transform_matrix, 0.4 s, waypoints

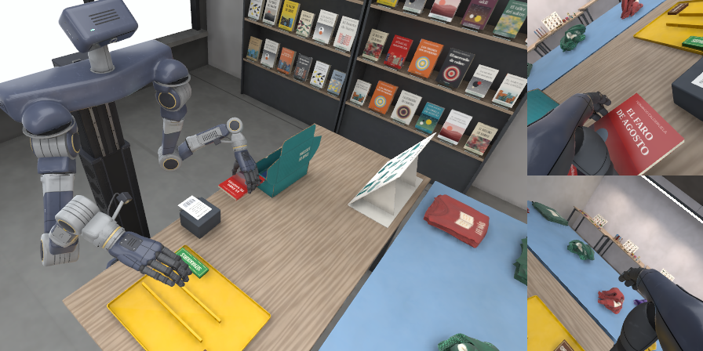R 572 -237 349, 40 14 -91, 85 31 42, 96, tips 15 -22 117, 21 116 118, 4 117 119, -13 118 115, -28 114 95. L 313 326 103, 0 -19 -98, -98 22 -4, 96, tips 4 15 119, 21 -118 117, 4 -106 124, -13 -103 120, -28 -114 95. Base. Camera 1010 -479 1088, -44 61 -66, 77 63 7
right matrix: -0.342 0.851 0.398 0.572 0.940 0.310 0.144 -0.237 -0.001 0.423 -0.906 0.349; gripper: 0.096; thumb: 0.015 -0.022 0.117; index: 0.021 0.116 0.118; middle: 0.004 0.117 0.119; ring: -0.013 0.118 0.115; little: -0.028 0.114 0.095
left matrix: -0.221 -0.975 -0.003 0.313 -0.958 0.218 -0.186 0.326 0.182 -0.038 -0.983 0.103; gripper: 0.096; thumb: 0.004 0.015 0.119; index: 0.021 -0.118 0.117; middle: 0.004 -0.106 0.124; ring: -0.013 -0.103 0.120; little: -0.028 -0.114 0.095
base: 0.000 0.000 0.000

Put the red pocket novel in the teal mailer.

right matrix: -0.342 0.851 0.398 0.572 0.940 0.310 0.145 -0.236 0.000 0.423 -0.906 0.349; thumb: 0.015 -0.023 0.118; middle: 0.004 0.117 0.120
left matrix: -0.227 -0.974 -0.013 0.311 -0.956 0.225 -0.188 0.398 0.186 -0.030 -0.982 0.117; thumb: 0.002 -0.001 0.122; middle: 0.004 -0.096 0.125; ring: -0.013 -0.090 0.122; little: -0.028 -0.115 0.094
